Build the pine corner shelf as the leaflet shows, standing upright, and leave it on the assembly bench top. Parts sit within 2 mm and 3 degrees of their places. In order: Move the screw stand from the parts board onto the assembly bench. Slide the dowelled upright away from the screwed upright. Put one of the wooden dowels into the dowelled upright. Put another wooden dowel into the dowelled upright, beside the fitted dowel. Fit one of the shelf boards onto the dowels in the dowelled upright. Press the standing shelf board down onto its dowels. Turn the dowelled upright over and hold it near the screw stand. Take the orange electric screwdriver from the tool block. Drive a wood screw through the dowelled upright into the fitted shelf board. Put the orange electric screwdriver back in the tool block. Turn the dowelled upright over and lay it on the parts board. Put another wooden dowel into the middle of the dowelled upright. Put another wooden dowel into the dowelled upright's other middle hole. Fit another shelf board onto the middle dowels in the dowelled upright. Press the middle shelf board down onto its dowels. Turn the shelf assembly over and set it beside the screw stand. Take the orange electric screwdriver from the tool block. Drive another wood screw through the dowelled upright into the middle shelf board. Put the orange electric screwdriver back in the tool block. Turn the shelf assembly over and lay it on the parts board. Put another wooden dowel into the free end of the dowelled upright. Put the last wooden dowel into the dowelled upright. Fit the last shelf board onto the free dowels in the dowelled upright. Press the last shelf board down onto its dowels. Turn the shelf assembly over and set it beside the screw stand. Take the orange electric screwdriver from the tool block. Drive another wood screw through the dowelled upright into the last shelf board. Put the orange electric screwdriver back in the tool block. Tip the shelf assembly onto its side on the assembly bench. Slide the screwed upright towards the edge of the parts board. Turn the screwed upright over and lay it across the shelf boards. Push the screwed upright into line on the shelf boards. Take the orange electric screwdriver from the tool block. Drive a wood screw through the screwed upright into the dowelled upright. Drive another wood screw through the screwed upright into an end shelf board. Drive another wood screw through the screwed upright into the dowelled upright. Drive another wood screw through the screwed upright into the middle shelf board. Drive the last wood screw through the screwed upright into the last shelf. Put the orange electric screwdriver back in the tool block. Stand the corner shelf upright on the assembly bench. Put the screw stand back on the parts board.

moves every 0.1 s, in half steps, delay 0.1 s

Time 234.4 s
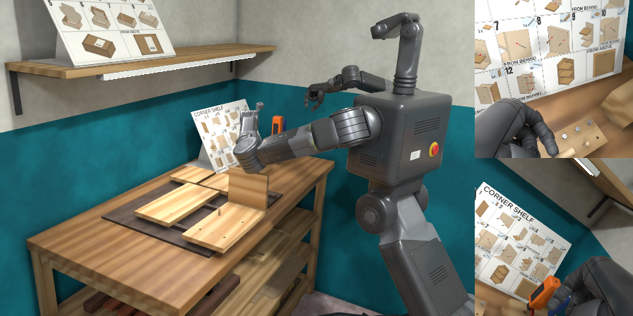C520 R579595675476594524434465567008t515530624i515564626m506544575r490541566l479539560e681579675 L529641671562573529567470432000t518465606i520447608m506456568r490458561l479460554e515611562

R453508480497506499500 L511476494530506475500e499526466
R453510480497506499500 L513474494530504475500
R453508480499504496500 L514470493531502479500
R455508480499504496500 L517468494531500481500
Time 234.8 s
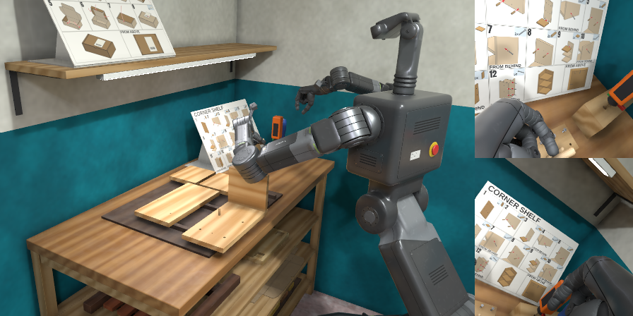C520 R569597672478595523436468570008t515530624i515564626m506544575r490541566l479539560e667580675 L531636671575553540559474424000t518465606i520447608m506456568r490458561l479460554e515617556

R455510480497506499500 L519464494535498486500
R456510481497506499500 L523460494537496491500
R456510483497506499500 L527458493537496498500
R458508483497504499500e449494488 L529462492535496505500
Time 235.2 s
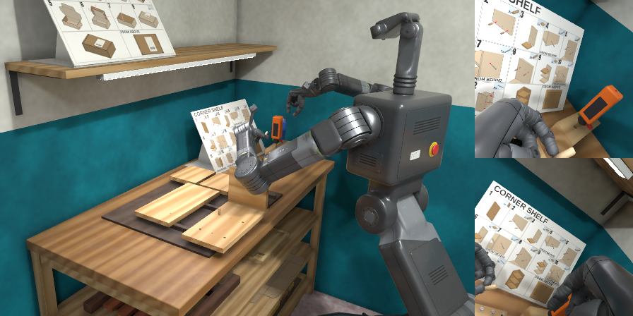C520 R560599668481596522439471573008t515530624i515564626m506544575r490541566l479539560e654580674 L535626671578535553559490420000t518465606i520447608m506456568r490458561l479460554e518624549

R458508483499504496500 L528476490531494510500
R507492502502498499500 L492476501506500500500
hold
hold
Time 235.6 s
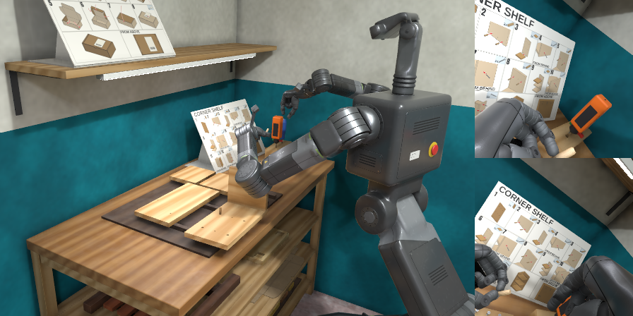C520 R557600667482596522439471574008t515530624i515564626m506544575r490541566l479539560e648579673 L535624670577531555559495420000t518465606i520447608m506456568r490458561l479460554e519626548

hold
hold
hold
hold
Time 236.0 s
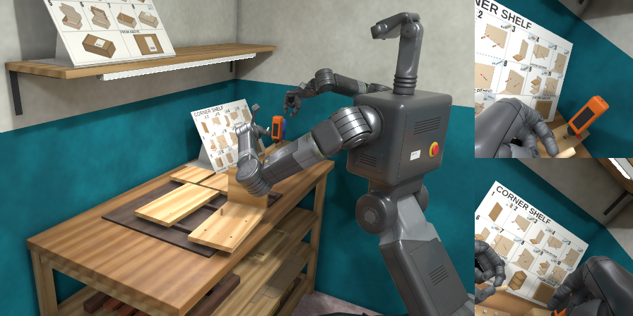C520 R558600667482596522439471574008t515530624i515564626m506544575r490541566l479539560e651580673 L536623671577532555559495419000t518465606i520447608m506456568r490458561l479460554e518626548

R501496497e497508499 L501496497
R501486497e491526492 L501484497e511496502
R501468497e484534484 L502466499e522488507
R504452499e480526479 L504452499e527478510
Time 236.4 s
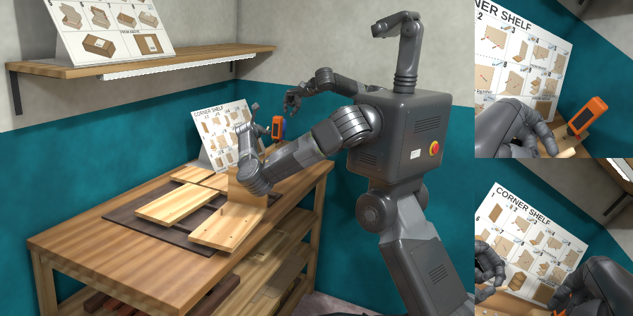C520 R557598667482596522439471574008t515530624i515564626m506544575r490541566l479539560e650582673 L536621671577532555559495419000t518465606i520447608m506456568r490458561l479460554e519625548

R504448499e480516477 L503448497e524472509
R502448499e479512476 L501448497e522470509
R502456499e478512474 L500454500e522470509
R502468499e482514472 L500468500e522472507
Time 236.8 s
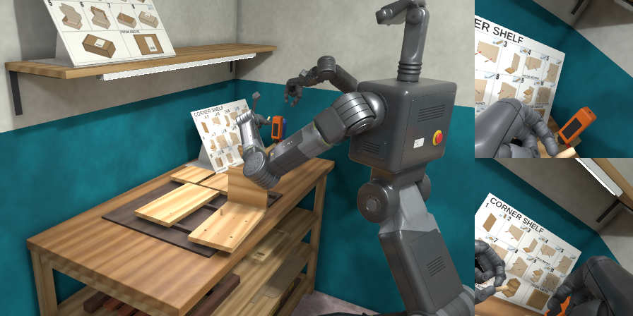C520 R558587667482596522439471574008t515530624i515564626m506544575r490541566l479539560e645586668 L536610671577532555559495419000t518465606i520447608m506456568r490458561l479460554e524620550

R502484499e483524474 L502486499e521488506
Re488522483 Le512500504
R501500497
hold
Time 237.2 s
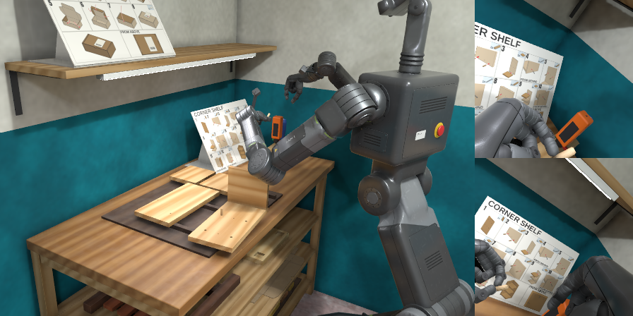C520 R558585667482596522439472574008t515530624i515564626m506544575r490541566l479539560e642590663 L536608671577532555559495419000t518465606i520447608m506456568r490458561l479460554e528617551

hold
hold
B499505504
L502496499 B496514512
B493525523
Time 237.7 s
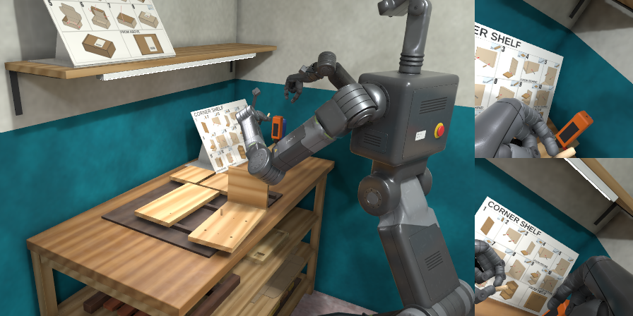C520 R557585667482596522439471574008t515530624i515564626m506544575r490541566l479539560e641590663 L535608670577532555559495420000t518465606i520447608m506456568r490458561l479460554e527617550

B489535532
B486544541
B483551547
B481556552
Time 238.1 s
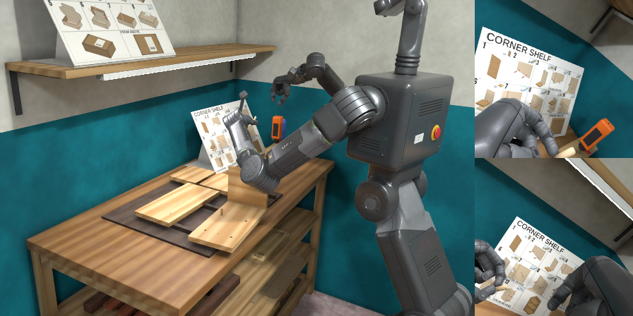C520 R539585648480596520432471568008t515530624i515564626m506544575r490541566l479539560e623590652 L517608650572532562566495425000t518465606i520447608m506456568r490458561l479460554e520617529

B481559554
B480560556
B480558554
B481556552
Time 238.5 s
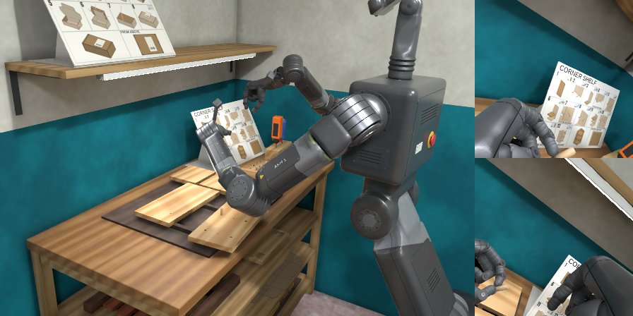C520 R512584611477596517422471556008t515530624i515564626m506544575r490541566l479539560e594590628 L489608609561532572577495437000t518465606i520447608m506456568r490458561l479460554e512617491

B484551547
B486543540
L505498509498500501500 B489536533
L506498506 B492525524
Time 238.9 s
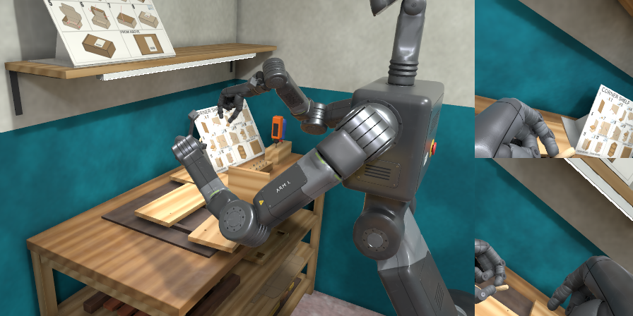C520 R492584574475596514415471545008t515530624i515564626m506544575r490541566l479539560e572590603 L470608569550532580585495448000t518465606i520447608m506456568r490458561l479460554e509617456

B496515514
hold
hold
hold
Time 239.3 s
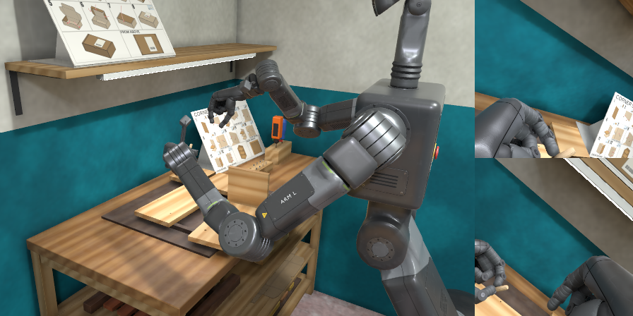C520 R487584561474596513413471541008t515530624i515564626m506544575r490541566l479539560e565590595 L466608555547532583588495452000t518465606i520447608m506456568r490458561l479460554e509617445

hold
hold
hold
hold
